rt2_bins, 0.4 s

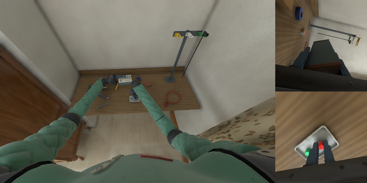R 737 -25 24, 0 0 -100, -45 -89 0, 14. L 912 100 132, 12 -99 0, -1 0 100, 58. Camera 163 -3 898, 60 -4 -80, -6 -100 0

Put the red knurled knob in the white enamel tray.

0 128 128 124 128 128 128 255 128 128 128 128 128 128 142
